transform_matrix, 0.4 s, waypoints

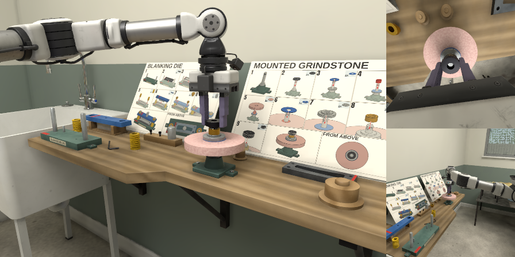R 841 -87 128, 1 -1 -100, 27 -96 1, 40. Base. Camera 377 -598 277, 60 77 -23, 79 -62 -2
matrix: 0.962 0.274 0.012 0.841 0.274 -0.962 -0.006 -0.087 0.010 0.009 -1.000 0.128; gripper: 0.040
base: 0.000 0.000 0.000

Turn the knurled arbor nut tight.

matrix: 0.852 -0.523 0.010 0.839 -0.523 -0.852 -0.007 -0.087 0.012 0.001 -1.000 0.128; gripper: 0.051
